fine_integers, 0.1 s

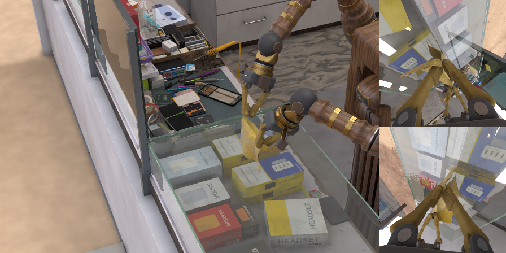R 544 -40 249, 44 27 -86, -90 13 -42, 2. L 567 104 248, 35 -41 -84, 89 -13 43, 1. Camera 1174 1350 1365, -24 -76 -61, -94 34 -5
54381,-3992,24933,-17767,19084,-1492,185,56703,10433,24757,20142,16001,209,137

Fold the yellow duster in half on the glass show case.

54052,-3656,25183,-19207,19229,-2391,0,55730,10563,23177,18657,15944,-336,0
